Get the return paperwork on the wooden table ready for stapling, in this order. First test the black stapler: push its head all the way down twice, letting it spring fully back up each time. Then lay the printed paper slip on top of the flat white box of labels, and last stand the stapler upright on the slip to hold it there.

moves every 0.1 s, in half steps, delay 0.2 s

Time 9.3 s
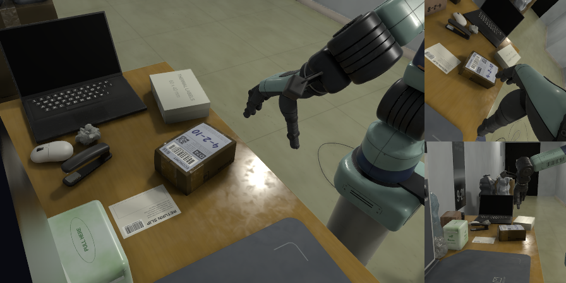C543 R532605377500600500435500576096t515488623i521606624m504606625r487607622l472604602e623524415

hold
Rt507504501i500503499m500501500
Rt537527501i501509496m500509499r500504499
Rt558557487i503525486m500522495r499513495l497504497
Rt551582467i505530479m500539482r497528485l494509493
Rt511588453i505530475m500535479r496531480l490516486
Rt486562464i503516485m501522484r496522484l491516485
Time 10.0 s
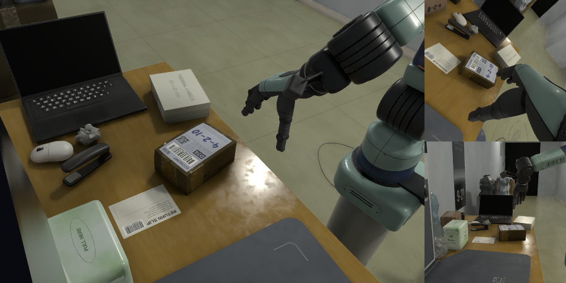C543 R532605377500600500435500576082t564524619i523621617m504622623r487615619l471605602e623524415

Ri501505495m501507493r498509492l494508492
Rt488509496i499499501m500499501
Rt495495505i493474519m499477515r500489509l499499500
Rt492480511i491442527m499424516r502450520l502477512
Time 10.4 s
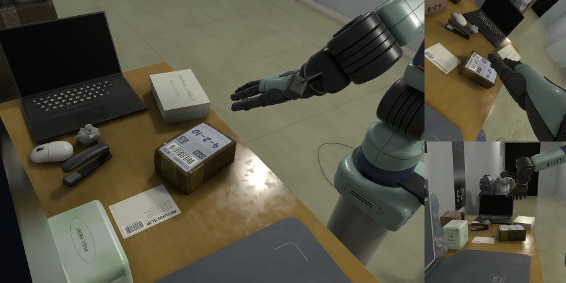C543 R532605377500600500435500576031t562600577i526640601m505651604r483642601l462618591e623524415

Rt483466511i493422519m501403485r505410499l510438505
Rt471457501i497440505m503422457r507414460l515425476
Rt471463496m502466459r506450446l512448458
Rt480475493i500490498l507483463
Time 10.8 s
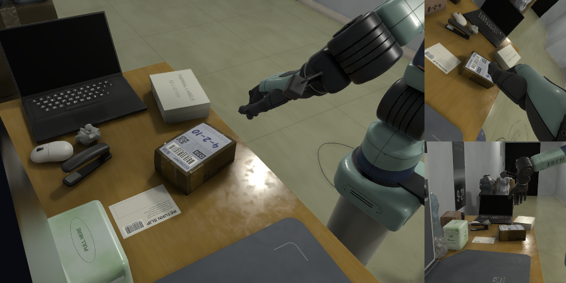C543 R532605377500600500435500576000t542570588i517563628m505551598r488553603l470556598e623524415

Rt490488497i500496499m500498493l503499484
Rt496496497m500500494l501500494
R487504502501496501500t498498498i501494498l501500498
R468510506503488503500
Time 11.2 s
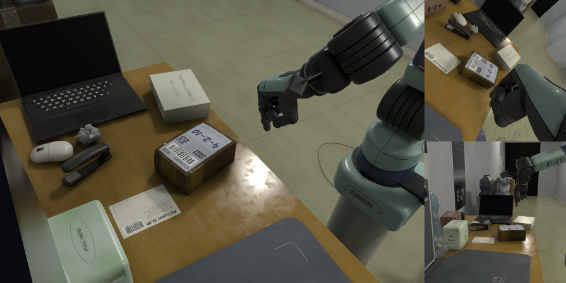C543 R532605377500600500435500576000t522545582i517552626m506543576r490540566l477539561e623524415

R437520513506478505500
R409528519507470507500
R388536525509462511500i500499500
R375538527509458514500
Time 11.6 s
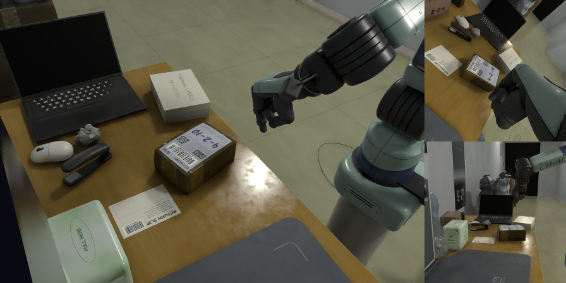C543 R526607378498600502430498571000t521544580i518548624m506544574r490540566l478539560e620524413

R368542528511454515500i499500500
R365542528509452517500
R364544530508452515500i500501500
R365546528506452517500
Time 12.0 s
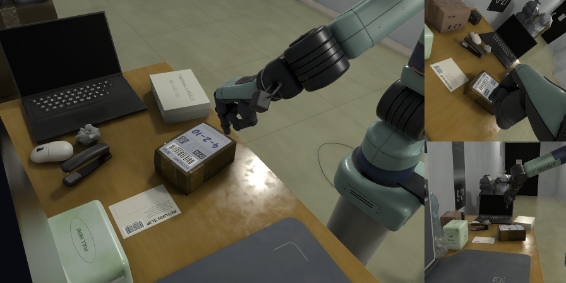C543 R506613382491599506416490554000t521544580i517547624m506544574r490540566l478539560e611525408

R365548531505454518500
R365548531505452518500i500502501
R365548531504452520500i500502501
R365548531502452518500
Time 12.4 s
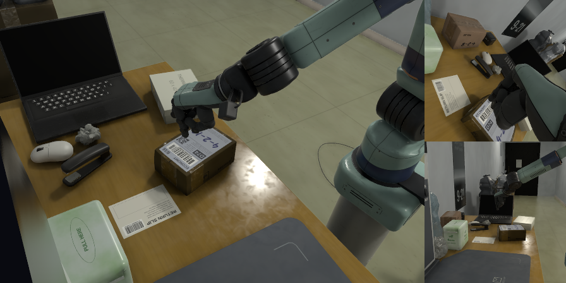C543 R485620386482598506407481530000t521544580i518545624m506544574r490540566l478539560e598528404

R365550531501452520500
R367550533499454518500
R367552533499452518500e380568477
R367552533498452517500
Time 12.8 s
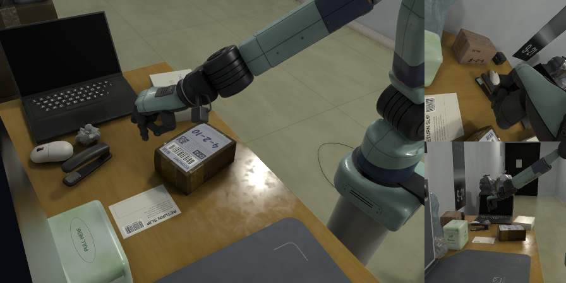C543 R461629391470595501405470502000t521544580i518547624m506544574r490540566l478539560e582535401

R364554533497452519500
R365556531495452520500e369602524
R368562531494454519500
R374564531492454517500
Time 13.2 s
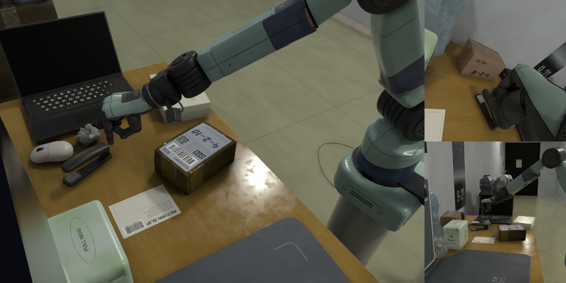C543 R442636395464593493409463481000t521544580i518547624m506544574r490540566l478539560e562547402

R388566530494458516500
R408564527493462513500
R431558518495470512500
R454550512495478509500
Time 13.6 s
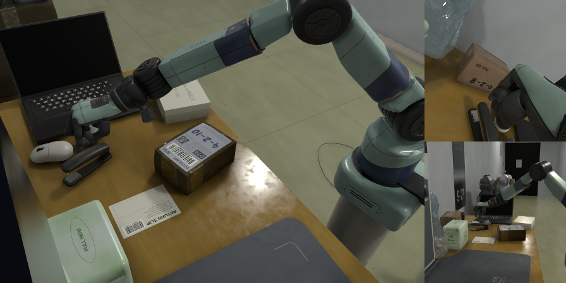C543 R423646399459589481419455462000t521544580i518547624m506544574r490540566l478539560e544566410

R475536507495486506500
hold
hold
hold
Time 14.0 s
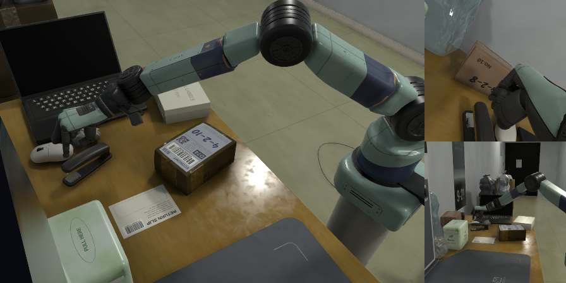C543 R416653401458587473427451454000t521544580i518547624m506544574r490540566l478539560e538577415

hold
R500504500
R499520501
R497540500
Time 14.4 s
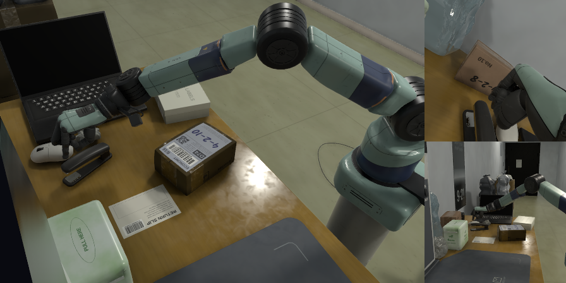C543 R416653401458587473427450453000t521544580i518547624m506544574r490540566l478539560e537577415

R497560500
R499568499
R500566500
R501560501
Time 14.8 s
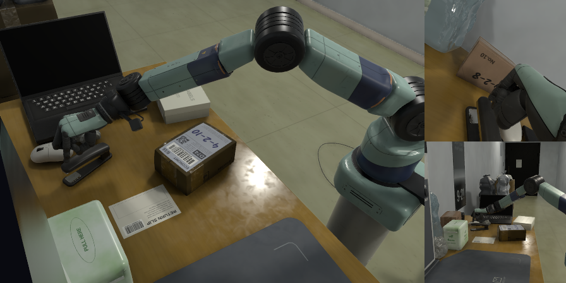C543 R415661401458586472427450453000t521544580i518548625m506544574r490540566l478539560e535582416

R500548503i500499500
Ri500497499
hold
Ri500496499
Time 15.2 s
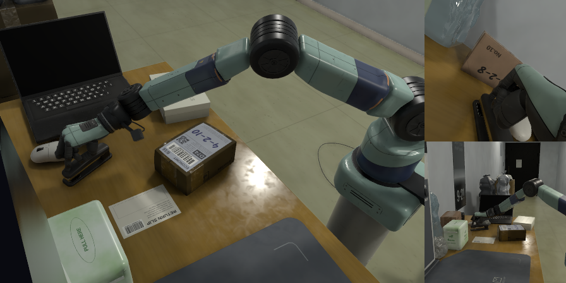C543 R415664401457586472428448454000t521544580i517551625m506544574r490540566l478539560e534584417

Ri500495498
hold
R502518504
R502492504i501494498
R502470504i501493498
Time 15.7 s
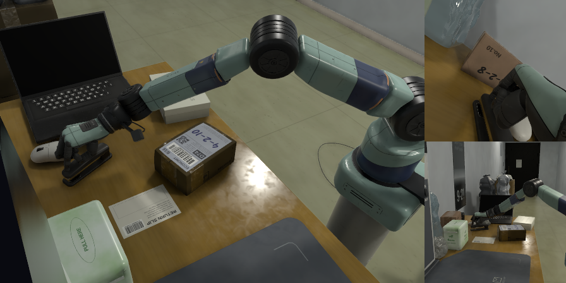C543 R415664401457586471428448454000t521544580i517551625m506544574r490540566l478539560e534584417

R500452503
R500458503i500495498
Ri501495498
R500484500i500498499
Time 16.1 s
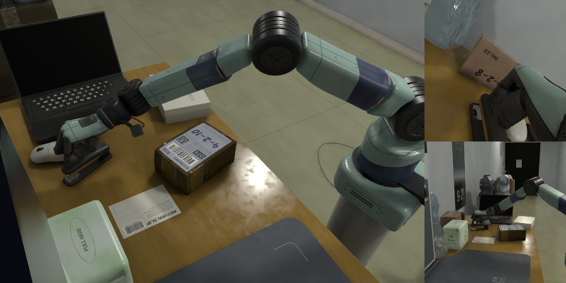C543 R415659401458586472427450453000t521544580i518546624m506544574r490540566l478539560e536580416

Ri499504501
Ri499505502
hold
R500502500i500502501
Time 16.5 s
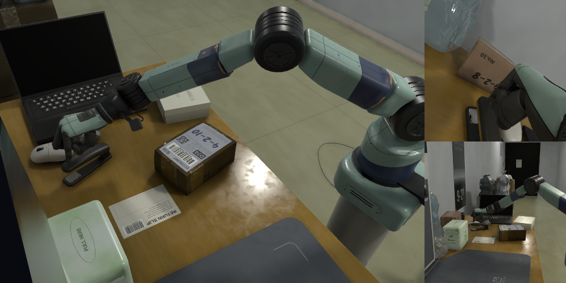C543 R415657401458587473427450453000t521543581i518544623m506544574r490540566l478539560e536579416

R500514500i500501500
R500530500
R500546500
R500554500i500499500
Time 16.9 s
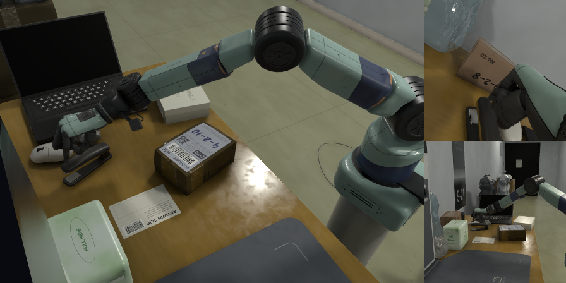C543 R415658401458587472427450453000t521544580i517547624m506544574r490540566l478539560e536580416

R500554500i499503501
R499552501i500501501
R500544503i500498499
R500534503i500497499
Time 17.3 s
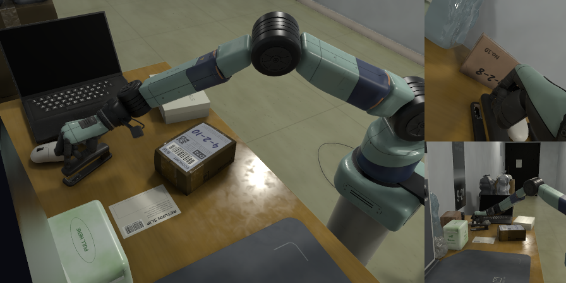C543 R415663401458586472428449454000t521544580i517550625m506544574r490540566l478539560e535584417

Ri500497499
hold
Ri501496499
Ri500497499
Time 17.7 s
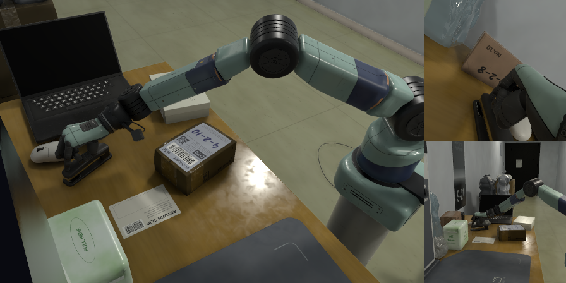C543 R415664401457586472428448454000t521544580i517551625m506544574r490540566l478539560e534584417

R500518503i501495498
R500496503i501493498
R508466500505502494500i501494498
R522430496509502487500
R552420485516502477500i501494498
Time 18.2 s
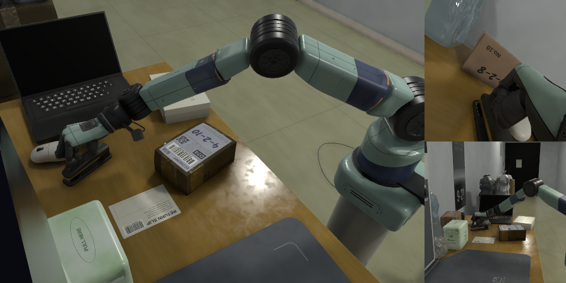C543 R415663401457586472428449454000t521544580i517549625m506544574r490540566l478539560e535583416

R588428475521504468500i501494498e565392424
R616442468524506462500i500501500
R634464466526506456500i500503501
R642478467528506455500i500502501
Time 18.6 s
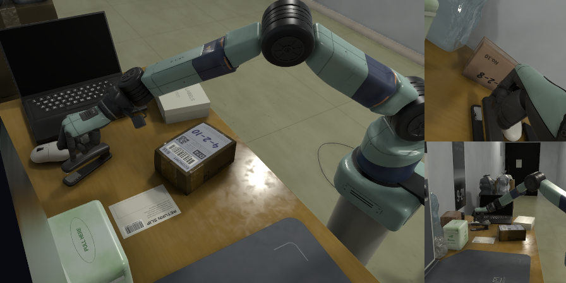C543 R426652398470594481421465451000t521544580i518545623m506544574r490540566l478539560e543567407

R644490464526506454500
R646498466526506454500
R646504463526506454500i499502501
R644512464528506452500
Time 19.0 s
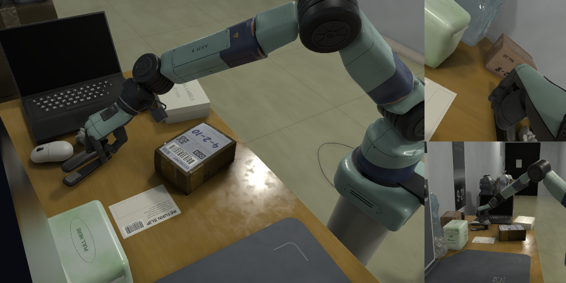C543 R449650393493600495414491450000t521544580i518546624m506544574r490540566l478539560e556555393

R641518464526506454500
R630526468525506455500i500501500
R613530471521506459500
R588534478517504467500
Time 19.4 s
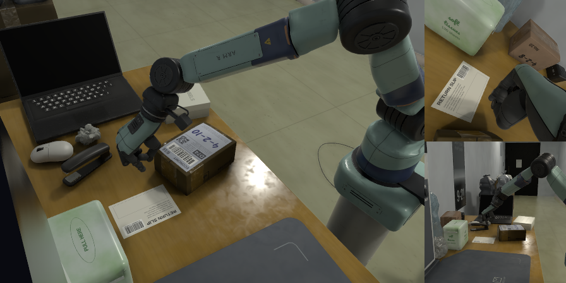C543 R470652389514599507413516453000t521544580i517547624m506544574r490540566l478539560e567550380

R560536485513502474500i500502501
R535530491509502484500i500502501
hold
R507508498
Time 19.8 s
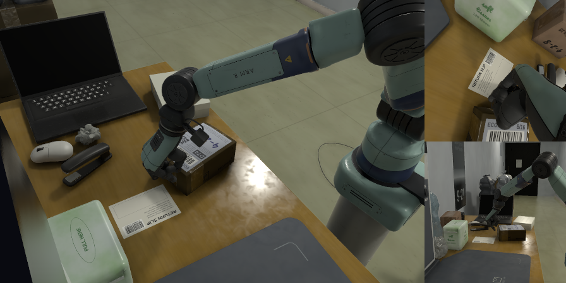C543 R484657386532593516417536457000t521544580i518547624m506544574r490540566l478539560e570552373

hold
hold
hold
Rt502502501i499506502m500499501
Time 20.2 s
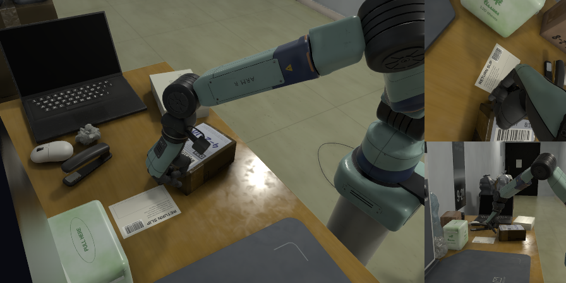C543 R485658385533593517417537458000t521544580i518548625m506544574r490540566l478539560e570553372

Rt514514507i498532504m500499515r500499506l500500501
Rt527529508i501565496m498529546r498508533l499499513
Rt531541502i504582477m498582544r495549553l492521539
Rt523543490i509568467m499602514r492594533l484565537
Rt509535482i509537473m501577486r494592501l480581511
Rt502519486m501533482r498555481l488562487
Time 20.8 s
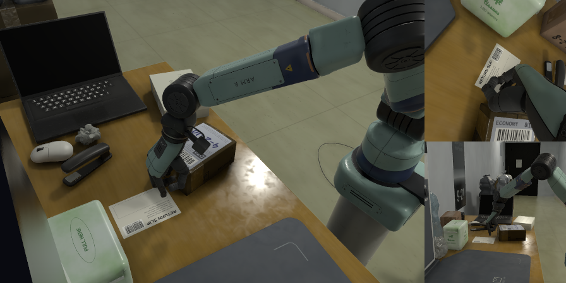C543 R485658385533593517417537458016t552577590i519621617m503594627r486563614l475545589e570553372

Rt498509492i503504495m500511491r500518487l498527483
Rt497503499m500506494r500509491l501508492
R500510500t498501500m500505495l501503497
R500526500t498500501
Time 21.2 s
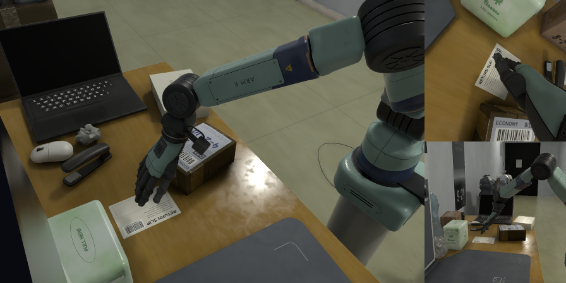C543 R485658385533593517417537458027t557604573i526641600m504650605r482642601l460621586e570553372

R500546500
R500558500
R501558499
R501548499
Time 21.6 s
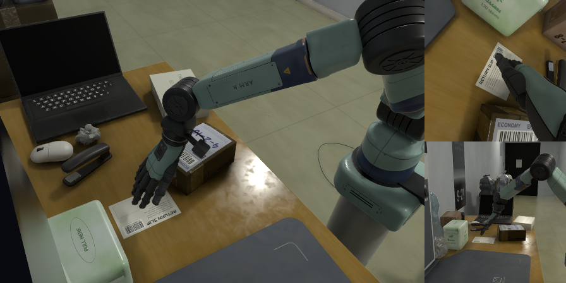C543 R485663385533593517417537458028t555604574i526640601m504654602r482645597l460623585e568555372

R507534495
R514518485
R527510471
R543506453500498497500
